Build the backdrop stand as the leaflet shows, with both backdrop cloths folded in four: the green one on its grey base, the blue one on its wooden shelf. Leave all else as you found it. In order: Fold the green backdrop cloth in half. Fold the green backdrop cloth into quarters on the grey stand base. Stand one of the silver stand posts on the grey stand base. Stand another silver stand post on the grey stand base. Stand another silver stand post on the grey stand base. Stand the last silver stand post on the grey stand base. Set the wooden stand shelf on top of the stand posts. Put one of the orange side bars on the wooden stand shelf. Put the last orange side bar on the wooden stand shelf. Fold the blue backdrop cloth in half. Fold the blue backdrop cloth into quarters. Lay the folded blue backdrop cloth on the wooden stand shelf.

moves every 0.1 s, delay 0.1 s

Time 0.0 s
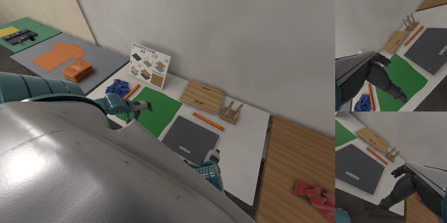C556 R549653283500600500566500575096t515488623i521606624m504606625e552610193 L470649344500600500434500425096t515512623i521394624m504394625e399576285 E541556

hold
R507495502t500506501i500494501m500494500 L508495502t500494501i500506501m500506500
R518486506t500511501i500489501m500488500 L521487505t500489501i500511501m500512500
R531477510t500511501i500488501m500488500 L535479508t500489501i500512501m500512500
R541470512t500512500i500488500m500488500e526498514 L546472511t500488500i500512500m500512500
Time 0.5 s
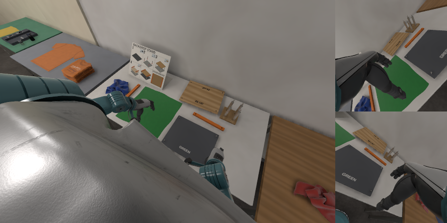C556 R554649284500600500566500575086t515496624i521597626m504598625e554610194 L476645345500600500434500425086t515504624i521403626m504402625e401578287 E541556

R546466514t500512500i500489500m500488500e540494518 L552468513t500488500i500511500m500512500
R547465515t500512500i500489500m500488500e549489521 L554466513t500488500i500511500m500512500
R548464515t500509500i500495500m500497500e547486521 L554466513t500491500i500505500m500503500
R547464514t500501500i500499500m500499500e538485520 L554467513t500499500i500501500m500501500
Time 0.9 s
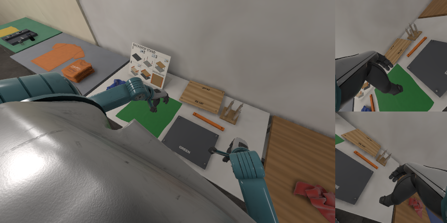C556 R573635290500600500566500575059t515510624i521583626m504584625e569607201 L497632351500600500434500425059t515490624i521417626m504416625e413587299 E541556

R547464514t500503500i500497500m500498500 L554467513t500497500i500503500m500502500
R547464515t501513499i500490499m500493499 L554466513t501487499i500510499m500507499
R547464515t500501500i500499500m500498500 L555465514t500499500i500501500m500502500
R547465514 L555466514
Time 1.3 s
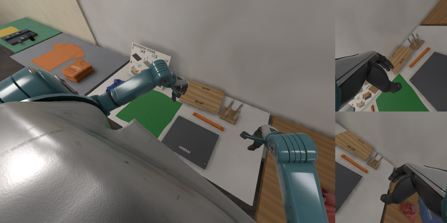C556 R593619297500600500566500575046t516518624i521577625m504580625e583600210 L521617356500600499434499425046t516482624i521423625m504420625e436593314 E541556

R548465514m500502500 L555466513
R547464515 L554466512
R547464515 L553466513
R546465514 L553467513
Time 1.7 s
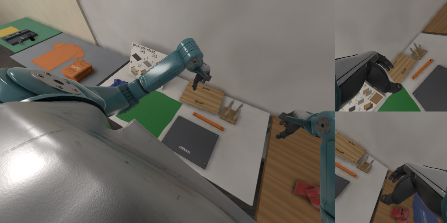C556 R614604303500600500566500575054t515512624i521581626m504582625e594591219 L544603362500600499434499425054t515487624i521419626m504418625e463589324 E541556

R541469512 L547470511
R533475510 L538476509
R521483506 L524485505
L509493502
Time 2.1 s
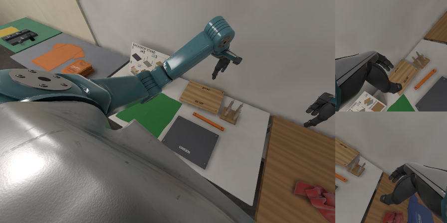C556 R630592308500600500566501575054t515512624i521581626m504582625e601580227 L563592366499600499434499425054t515487624i521419626m504418625e484579329 E541556

hold
R499500500
L500501500
B500502501
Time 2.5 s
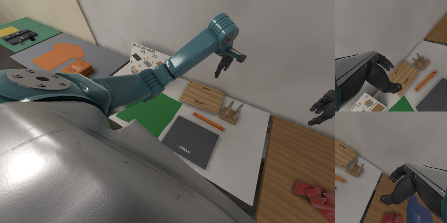C556 R631591308500600500566500575054t515512624i521581626m504582625e602578228 L564591367500600500434500425054t515487624i521419626m504418625e487577329 E541556

B498509502
B496517503
B494526505
B493534508
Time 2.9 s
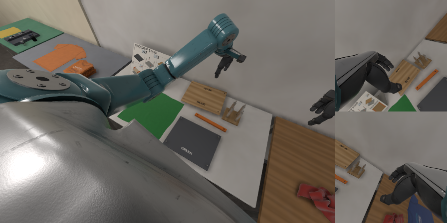C556 R631591308500600500566500575054t515512624i521581626m504582625e603578227 L564591367500600500434500425054t515487624i521419626m504418625e487577329 E541556

B491541510
B490547511
B489553511
B487558512
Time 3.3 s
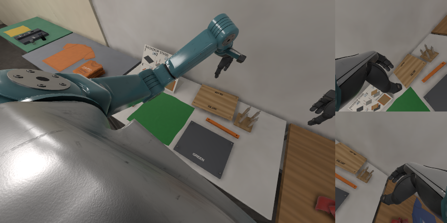C556 R631591308500600500566500575054t515512624i521581626m504582625e604578226 L564591367500600500434500425054t515487624i521419626m504418625e489577328 E541556

B486561514
B486564515
B486565515
B485566514
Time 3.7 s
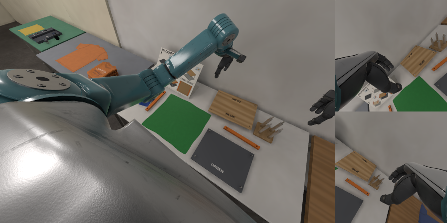C556 R631591308500600500566500575054t515512624i521581626m504582625e605578225 L564591367500600500434500425054t515487624i521419626m504418625e491577327 E541556

B485565514
B486563514
B487560514
B488556513
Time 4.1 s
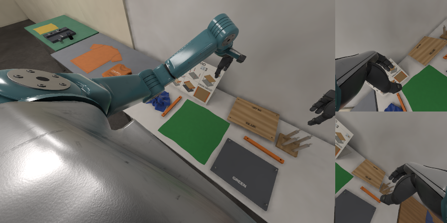C556 R631591308500600500566500575054t515512624i521581626m504582625e606578225 L564591367500600500434500425054t515487624i521419626m504418625e491577327 E541556

B489552511
B490546510
B491539509
B493532507
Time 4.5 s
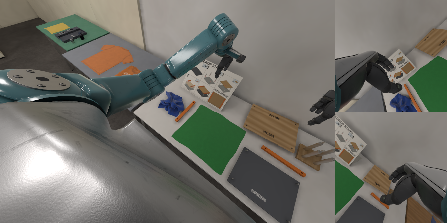C556 R631591308500600500566500575054t515512624i521581626m504582625e605578226 L564591367500600500434500425054t515487624i521419626m504418625e490577328 E541556

B495524505
B497516504
B499507502
hold
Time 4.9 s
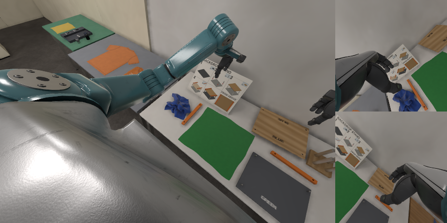C556 R631591308500600500566500575054t515512624i521581626m504582625e603578227 L564591367500600500434500425054t515487624i521419626m504418625e488577328 E541556

hold
hold
hold
hold
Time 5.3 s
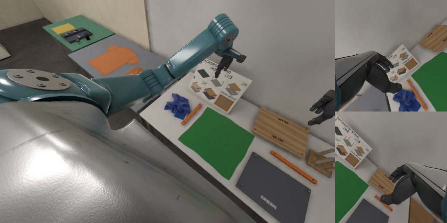C556 R631591308500600500566500575054t515512624i521581626m504582625e602578228 L564591367500600500434500425054t515487624i521419626m504418625e486577329 E541556

hold
hold
hold
R500501500 L500501500
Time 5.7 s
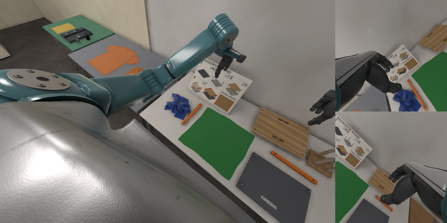C556 R631591308500600500566500575054t515512624i521581626m504582625e602578228 L564591367500600500434500425054t515487624i521419626m504418625e487577329 E541556

R499504500e499504501 L499504500e501504499
R500507500e499508501 L500507500e501509499
R500510500e499512502 L501511500e502512499
R501513500e499515502 L500513500e501515499
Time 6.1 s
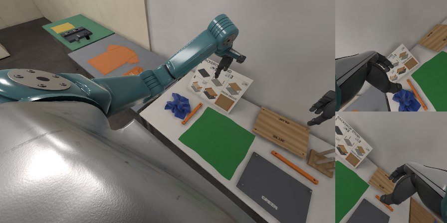C556 R631591308500600500566500575054t515512624i521581626m504582625e602578228 L564591367500600500434500425054t515487624i521419626m504418625e487577329 E541556

R500517500e499518501 L500517500e501518499
R500520500e499520501 L500520500e501521499
R500523500e499522500 L500523500e501523499
R500526500e499524500 L500525500e500524498
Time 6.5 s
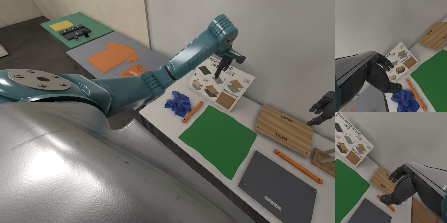C556 R631591308500600500566500575054t515512624i521581626m504582625e601578228 L564591366500600500434500425054t515487624i521419626m504418625e487577328 E541556

R500525500e499524500 L500525500e500524499
R500523500e499523501 L500523500e501523499
R500521500e500522501 L500521500e501522500
R500520500e500521501 L500520500e501522500
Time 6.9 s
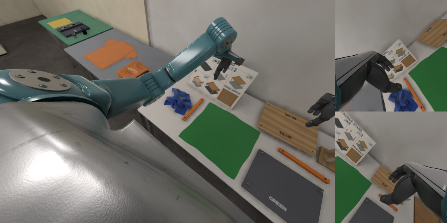C556 R630593307500600500566500575054t515512624i521581626m504582625e600579227 L563593366500600500434500425054t515487624i521419626m504418625e487578327 E541556

R500520500e500521501 L500521500e501521500
R500520500e500521501 L500520500e501521500
R500521500e500521501 L500520500e501521501
R500520500e501521501 L500520500e501521501
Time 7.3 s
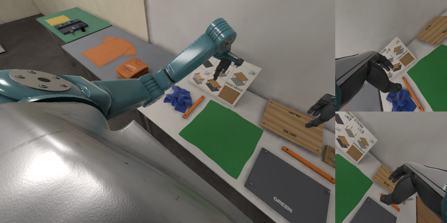C556 R630593307500600500566500575054t515512624i521581626m504582625e600579227 L563593365500600500434500425054t515487624i521419626m504418625e486579326 E541556

R500519500e501521502 L500519500e502521501
R500521500e500522502 L500521500e502522501
R500521500e500522502 L500521500e501522501
R500520500e501521501 L500521500e501522501
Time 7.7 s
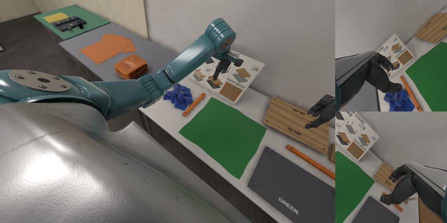C556 R629593306500600500566500575054t515512624i521581626m504582625e599580227 L562593364500600500434500425054t515487624i521419626m504418625e486579326 E541556

R500520500e501521502 L500520500e502521501
R500520500e501521502 L500520500e502521501
R500520500e501521502 L500520500e502521501
R500520500e501521502 L500520500e502521501
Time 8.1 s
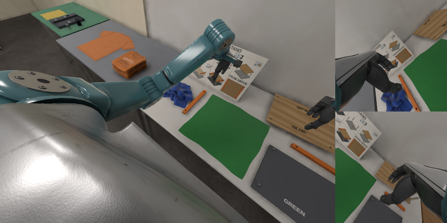C556 R628593305500600500566500575054t515512624i521581626m504582625e598581226 L561593364500600500434500425054t515487624i521419626m504418625e486580325 E541556

R500521500e501521502 L500520500e502521501
R500521500e501521502 L500520500e502521502
R500520500e502522502 L500520500e502522502
R500520500e502522502 L500520501e502522502
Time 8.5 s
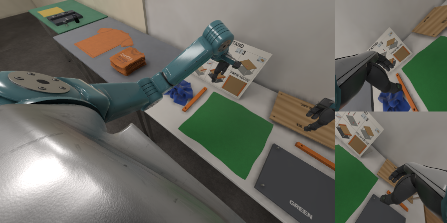C556 R627593304500600500566500575054t515512624i521581626m504582625e598582225 L560593362500600500434500425054t515487624i521419626m504418625e485581324 E541556

R501519500e502522503 L500520501e502522502
R501521500e502523502 L500521500e502523502
R500523501e501524502 L500523500e502524502
R500522500e502523502 L500522500e502523502
